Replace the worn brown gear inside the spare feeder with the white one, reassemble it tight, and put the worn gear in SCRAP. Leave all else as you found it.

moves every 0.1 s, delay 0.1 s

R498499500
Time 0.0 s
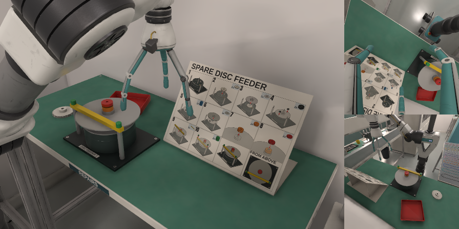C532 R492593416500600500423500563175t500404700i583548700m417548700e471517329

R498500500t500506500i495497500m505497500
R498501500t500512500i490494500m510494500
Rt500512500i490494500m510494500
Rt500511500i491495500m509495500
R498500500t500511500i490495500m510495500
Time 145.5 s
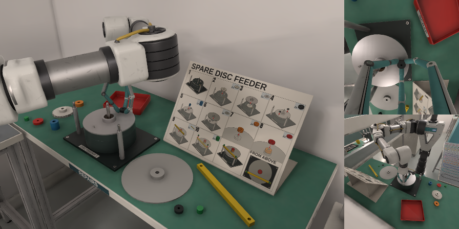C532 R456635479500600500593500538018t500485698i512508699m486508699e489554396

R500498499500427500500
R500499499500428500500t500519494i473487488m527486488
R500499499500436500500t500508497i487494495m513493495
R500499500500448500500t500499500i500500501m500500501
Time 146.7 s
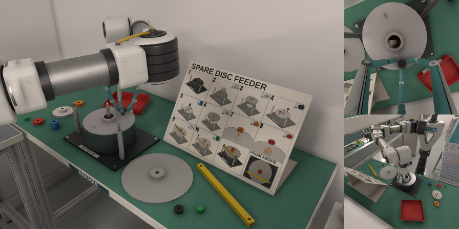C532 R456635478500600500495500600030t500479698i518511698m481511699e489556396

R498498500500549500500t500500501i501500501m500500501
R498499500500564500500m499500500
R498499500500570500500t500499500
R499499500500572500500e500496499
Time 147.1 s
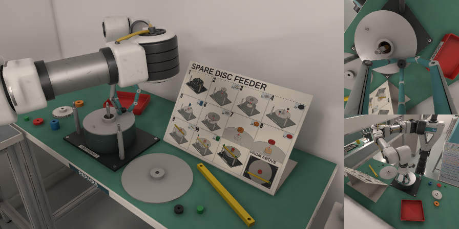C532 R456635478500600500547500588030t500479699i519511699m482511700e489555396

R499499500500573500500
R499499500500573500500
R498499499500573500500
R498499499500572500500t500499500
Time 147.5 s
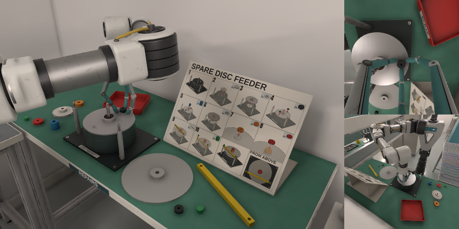C532 R456635479500600500597500524031t500479699i519511699m481511699e489554396

R498499499500572500500i501500500e500497500
R499499500500573500500
R499499500500573500500
R499499500500573499500i500501500
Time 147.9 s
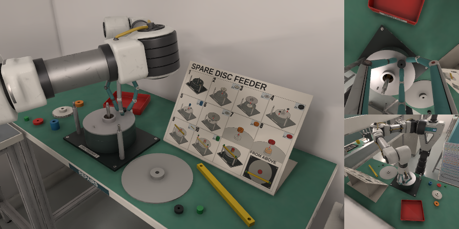C532 R456635478499600500583500444031t500478699i519510699m481511699e489553396

R499499500500572499500
R498499500500572499500e499495501
R498499500500573500500
R498499500500573500500
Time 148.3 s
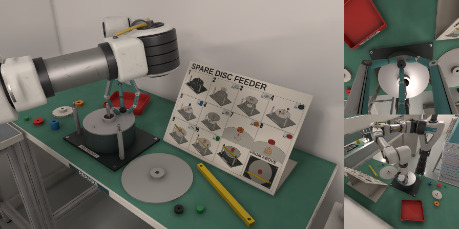C532 R456635479500600500514500401031t500478699i519511699m481511699e488552396

R498499499500573500500
R499499500500573500500
R498499500500572500500e500495499
R499499500500572500500
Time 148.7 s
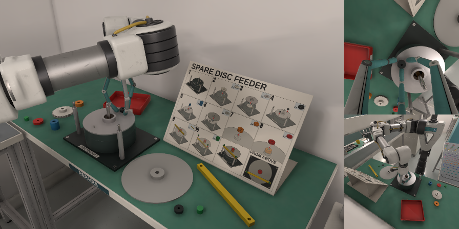C532 R456635478500600500435500424031t500478699i519511699m481511699e488550396

R499499500500572500500m499500500
R499499500500573500500
R498499500499573500500
R498499500499573500500e498494502
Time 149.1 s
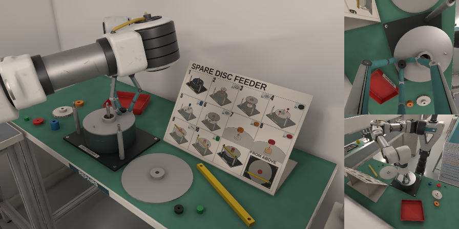C532 R456635479500600500400500497032t500478699i519511699m481511699e488549396

R498499500500569500500t500503500i497498500m503498500
R499498500500559499500t500504500i496498500m504498500
R499499499500544499500t500504500m504498500
R499499499500527500500t500504500i496498500m504498500
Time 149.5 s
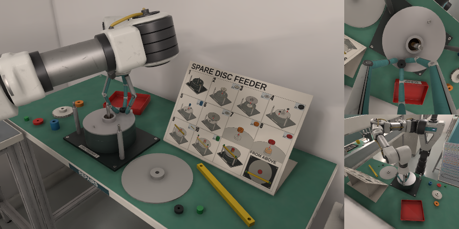C532 R456635478500600500425500566025t500481699i516509699m484509699e487546397

R499499500t500499500i499499500m501500500
Rt500504499i493497498m506497498
Rt500508497i488494496m511493496
Rt500510497i486493495m512492495
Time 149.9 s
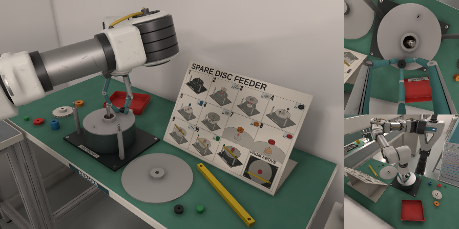C532 R456635478500600500437500578022t500483699i516508699m486509699e487546397

R499499500500499500500t500508497
R499499500500483500500
R499498500500461500500
R499498500500442499500m512494496
R499498500500432499500
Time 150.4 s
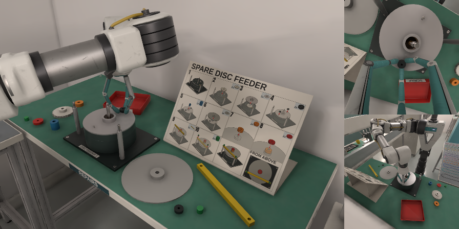C532 R456635478499600500425500566020t500484698i515508699m486508699e487547397

R498498500500428500500e502504499
R498498500500427500500t500508498i486492495m514493495
R499499500500427500500t500510497i484491494m516492494
R498498500500428500500t500512497i482490493m518490493
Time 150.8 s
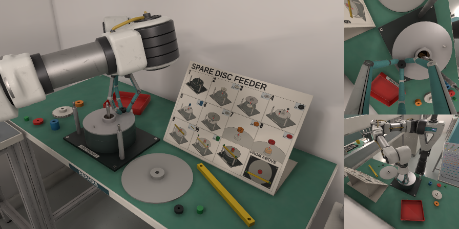C532 R456635478500600500400500492020t500484698i515508699m486508699e488548397

R499498500500428500500
R498498500500427500500e501504499
R498499500501427500500
R498499500501427500500
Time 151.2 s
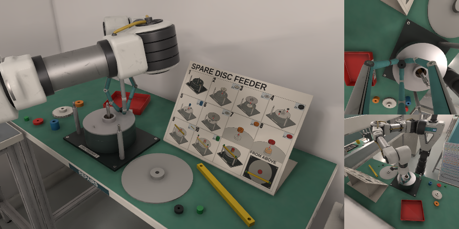C532 R456635478500600500439500421019t500484698i514508699m486508699e488550397

R498499500500427500500
R498498500500427500500t500511496m519491492
R498499500500427500500e501502498
R499499499500428500500
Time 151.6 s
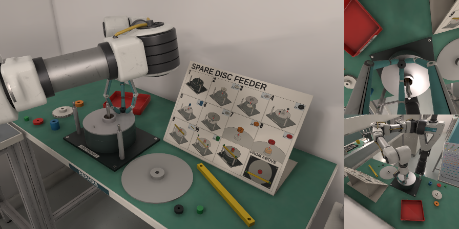C532 R456635479500600500518500402019t500484698i514508699m486508699e488552397

R499498499501428500500
R499498499500427500500
R499498500500427500500
R499498500500427500500
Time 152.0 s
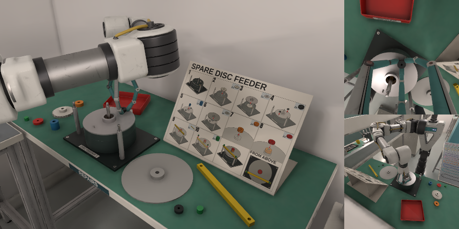C532 R456635478500600500585500447019t500484698i514507699m486508699e488553396

R499499500500428500500
R499499500500427500500
R499498500500427500500e501501498
R499498500500427500500
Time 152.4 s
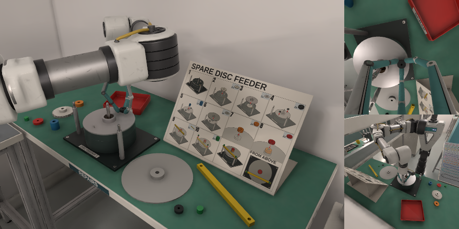C532 R456635479500600500598500518019t500484698i514507699m486508699e489554396

R499498500500428500500
R499498500500428500500i484493494m516493494
R499498500500436500500t500505499i493497498m507497498
R499498500500447500500t500499500i501500500m499500500
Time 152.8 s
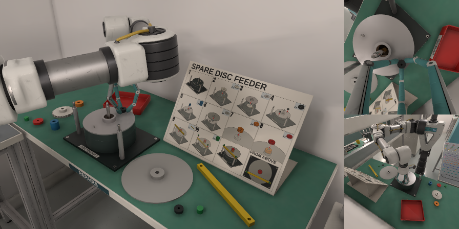C532 R456635478500600500544500590019t500484698i515507699m486508699e489555396

R499499500500465500500i501500500
R499499500500481500500t500498500i501501500m499501500
Rt500498500i501501500m499502500
Rt500497500i503502500m497502500
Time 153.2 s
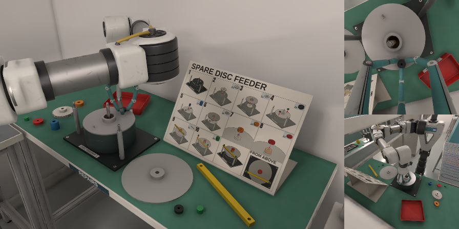C532 R456635479500600500497500600024t500481699i517508699m485508699e489556396

Rm497502500
Ri503502500m497502500
R498499499500507500500i500501500m499500500
R498499499500528500500i500501500e500498500
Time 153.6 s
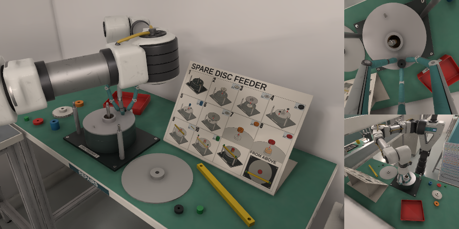C532 R456635479500600500495500600031t500478699i520510700m482511699e489556396

R498499500500549500500t500500501m499500501
R498499500500564500500
R499499500500570500500
R499499500500572499500e500495499
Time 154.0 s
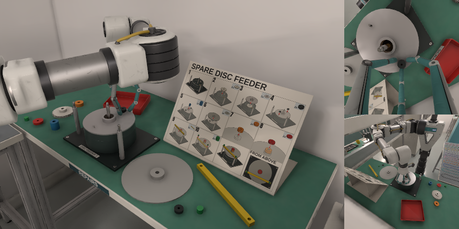C532 R456635478499600500538500592032t500478700i520511700m480511700e489555396

R499498500500573499500
R498498500500573500500
R498499500500573500500
R499499499500572500500
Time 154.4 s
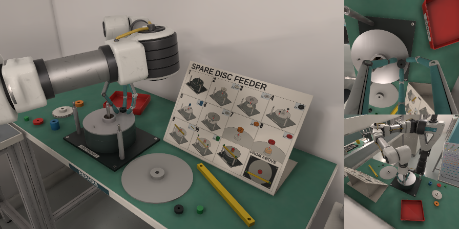C532 R456635479500600500594500534032t500478700i520511700m480511700e489554396

R499499499500572500500
R498499500500572500500e500495499
R498499500500573500500
R498499500500573499500
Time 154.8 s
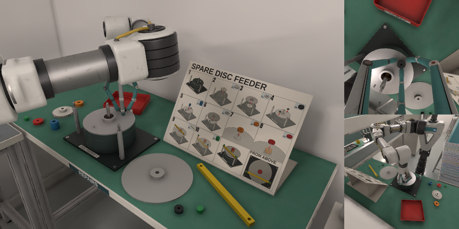C532 R456635478499600500588501453032t500478700i520511700m480511700e489553396

R498499500500573499500
R499499500500572499500
R499499500500572500500
R499499500500573500500e500495499
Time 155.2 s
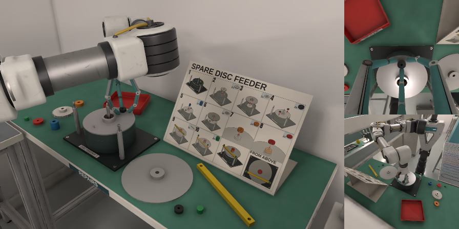C532 R456635479500600500524500403032t500478700i520511700m481511700e488551396

R499498499500573500500
R499498500500573500500
R498499500500573500500
R498499500500573500500
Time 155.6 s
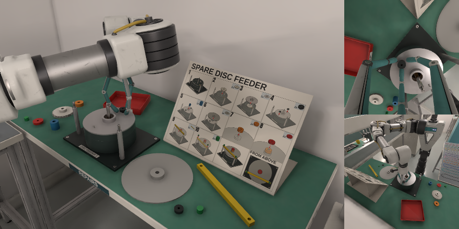C532 R456635478500600500444500417032t500478700i520511700m481511700e488550396

R498499500500572500500
R498498500500572500500
R499499500499572500500e499494500
R499499499499573500500
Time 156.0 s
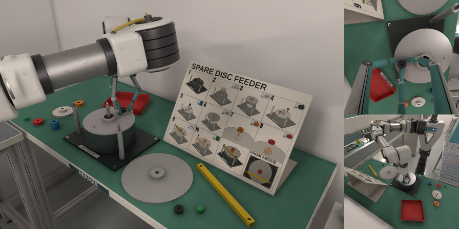C532 R456635479500600500401500486032t500478700i520511700m481511700e488549396

R499499499499569500500t500505500i496498500m504498500
R498499500500559500500t500506500m505497500
R499499500500545499500t500506500i495498500m505497500
R499499500500527499500t500502499i499499499m502499499
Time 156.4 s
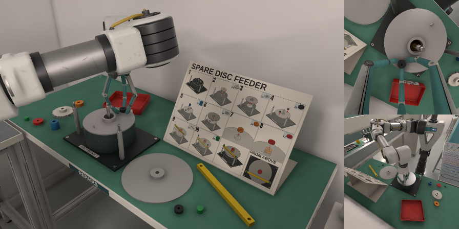C532 R456635478500600500421500561025t500482700i517509700m484510700e487547397

Rt500506497i492496497m507496497
Rt500512495i484493494m514491494
Rt500515495i480491493m518488493
R498498500
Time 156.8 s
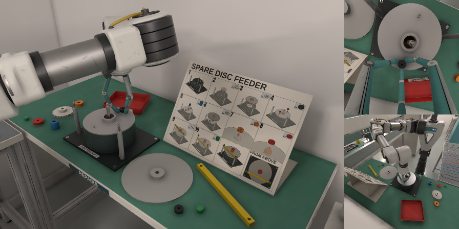C532 R456635478500600500437501578020t500484699i516508699m486509699e487546397

R498498500500499500500m517489493
R498498500500483500500t500513496i481493493
R498498500500461500500t500510497i485495495m513491495
R498498500500442500500t500509498i487496496m512492496
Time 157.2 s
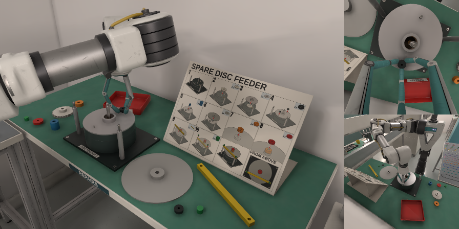C532 R456635478500600500430500571019t500485699i514508699m486508699e487546397

R499498500500432500500i488495496m513493495e502505498
R499498501500429500500m514494495
R498498501500428500500t500510496i487493495m516493494
R498498500500427500500t500512496i485491494m517492493
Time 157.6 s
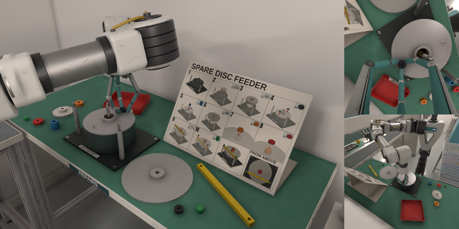C532 R456635478500600500400500503020t500485699i514509699m485508699e488548397

R498498500500427500500t500513495i483491493m519490492
R498498500500427500500i482491493
R498498500500427500500e501503499
R498498499500427500500m520490492
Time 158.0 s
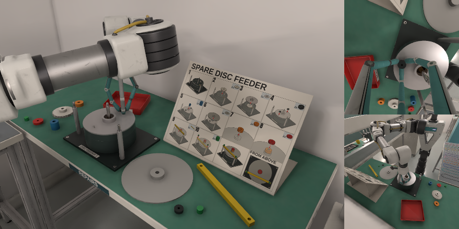C532 R456635479500600500431500428019t500485698i514508699m485508699e488550397

R498498499500427500500
R498498499500427500500
R498498499500428500500
R498498499500428500500e501504499
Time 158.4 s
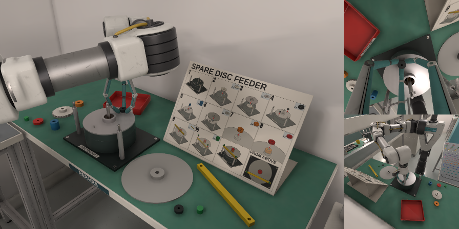C532 R456635479500600500497500400019t500485698i514508699m485508699e488551396

R499498499500427500500
R499498499500427500500
R499498499501427500500
R499498499501428500500e501502498
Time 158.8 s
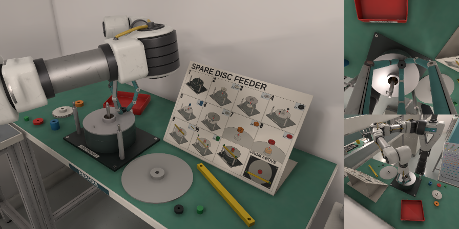C532 R456635479500600500572500431019t500485698i514508699m485508699e488553396

R499498499500428500500
R500498499500427500500t500513496i483491493m521492492
R500498499500427500500
R500498500500427500500
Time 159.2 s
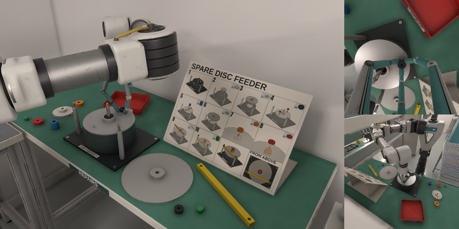C532 R456635478500600500598500518019t500485698i514508699m486508699e489553396

R500498500500427500500
R500498500500427500500
R500498500500428500500t500511497i484493494m518491493e500502501
R499498500501436500500t500505499i492497498m508496498
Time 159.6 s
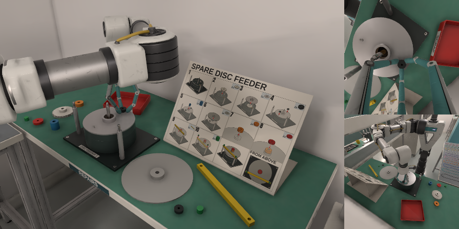C532 R456635478499600500561501579019t500485699i514507699m486508699e489555396

R499498501501448500500t500499500i499500500m499500500
R499498501500465500500i501500500m499501500
R499499500500481499500t500499500i502500500m499502500
R499499500t500499500i502501500m499502500
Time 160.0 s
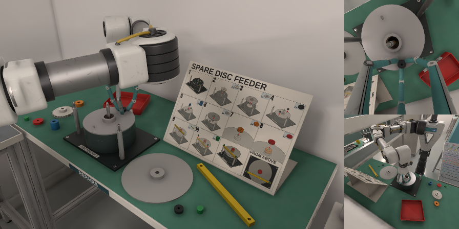C532 R456635478499600500499500600023t500482699i516509699m484509699e489556396

Rt500497500i503502500m497502500
Rt500495500i504503500m496502500
Rm496502500
R498499500500503500500t500499500i500501500m499500500
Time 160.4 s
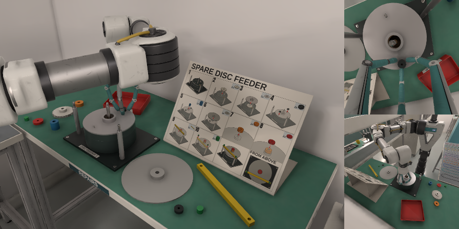C532 R456635478500600500495500600032t500478699i520511699m481511699e489555396

R498499500500521500500
R498499500500543500500
R498499500500561500500e500496499
R498499500500569500500
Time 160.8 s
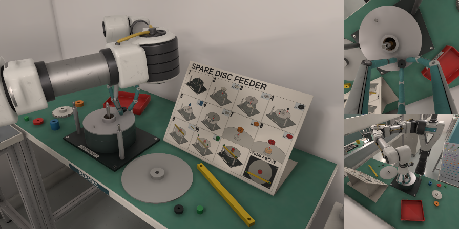C532 R456635478500600500523500597032t500478699i519511699m481511699e489556396

R499498500500572500500
R499499500500572500500
R499499500500573500500
R499499500500573500500
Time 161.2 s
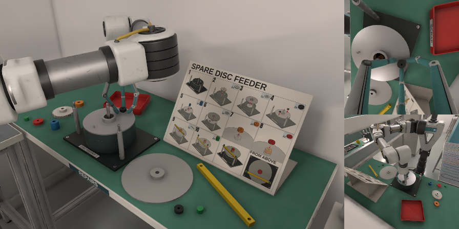C532 R456635479500600500587500549032t500478699i519511699m481511699e489554396

R498499499500573500500e501496497
R498498499500572499500
R498498499500572499500
R498499500500572500500
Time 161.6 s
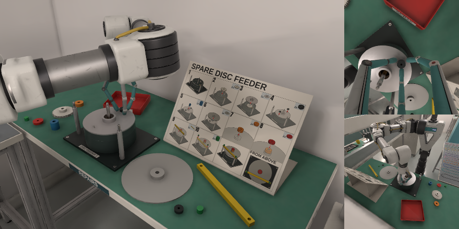C532 R456635478500600500595500468032t500478699i519511699m481511699e489553396

R499499500500573500500
R499499500500573500500
R499499500500573500500e500494499
R498499500500573499500
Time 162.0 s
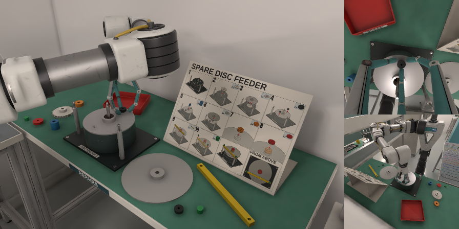C532 R456635478500600500540500408032t500478699i519511699m481511699e489552396

R498499500500572499500
R498499500500572500500
R499498500500573500500
R499499499500573500500
